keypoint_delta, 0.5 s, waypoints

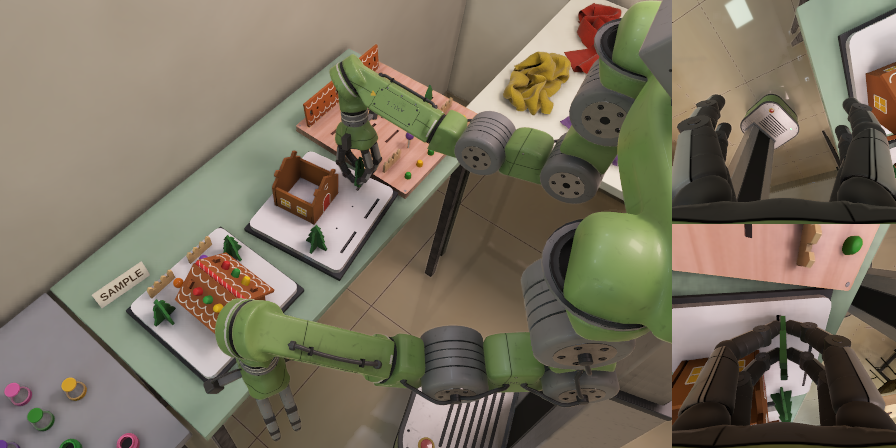R 59 1049 859, 10 97 -23, 85 -21 -48, 0, tips 18 -9 146, 18 8 146, -18 9 146, -18 -8 147. L -112 964 315, 0 100 0, -43 0 90, 126, tips 18 74 147, 18 -74 147, -18 -74 147, -18 74 147. Base. Camera 1100, 0 83 56, 100 0 0

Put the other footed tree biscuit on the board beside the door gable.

R500504500499501500499501500t500512494i500482491m500480489r500520489 L500500500 B500500500
